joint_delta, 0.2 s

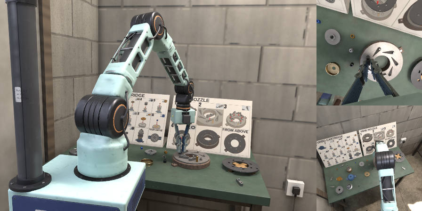R joints 13 40 -11 95 9 45 127, 527 -189 64, 1 -1 -100, 42 -91 1, 11. Torso joints 371. Base. Camera -580 -229 452, 98 14 -17, 14 -99 4

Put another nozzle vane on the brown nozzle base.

R501505501501501494499496
